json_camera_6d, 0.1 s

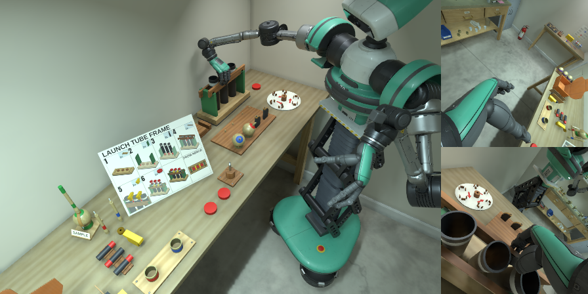R 16 -355 1574, 2 71 70, 85 35 -38, 7, tips 16 35 124, 21 57 125, 4 56 125, -13 55 122, -27 54 109. L 270 88 751, -80 35 49, -19 -92 35, 96, tips 15 12 123, 21 -106 124, 4 -106 125, -13 -107 122, -28 -104 102. Base. Camera 1057, -6 -71 -70
{"right": {"position": [0.016, -0.355, 1.574], "rotation": [0.522, -0.609, 0.597, 0.853, 0.354, -0.384], "gripper": 0.007, "thumb": [0.016, 0.035, 0.124], "index": [0.021, 0.057, 0.125], "middle": [0.004, 0.056, 0.125], "ring": [-0.013, 0.055, 0.122], "little": [-0.027, 0.054, 0.109]}, "left": {"position": [0.270, 0.088, 0.751], "rotation": [-0.572, -0.187, -0.799, -0.191, -0.916, 0.352], "gripper": 0.096, "thumb": [0.015, 0.012, 0.123], "index": [0.021, -0.106, 0.124], "middle": [0.004, -0.106, 0.125], "ring": [-0.013, -0.107, 0.122], "little": [-0.028, -0.104, 0.102]}, "base": [0.000, 0.000, 0.000]}

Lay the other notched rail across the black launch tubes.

{"right": {"position": [0.017, -0.349, 1.581], "rotation": [0.521, -0.615, 0.592, 0.853, 0.355, -0.382], "gripper": 0.000, "thumb": [0.015, 0.053, 0.117], "index": [0.021, 0.047, 0.121], "middle": [0.004, 0.053, 0.123], "ring": [-0.013, 0.053, 0.121], "little": [-0.027, 0.054, 0.109]}, "left": {"position": [0.270, 0.088, 0.751], "rotation": [-0.572, -0.187, -0.799, -0.191, -0.916, 0.352], "gripper": 0.096, "thumb": [0.015, 0.012, 0.123], "index": [0.021, -0.106, 0.124], "middle": [0.004, -0.106, 0.125], "ring": [-0.013, -0.107, 0.122], "little": [-0.028, -0.104, 0.102]}, "base": [0.000, 0.000, 0.000]}
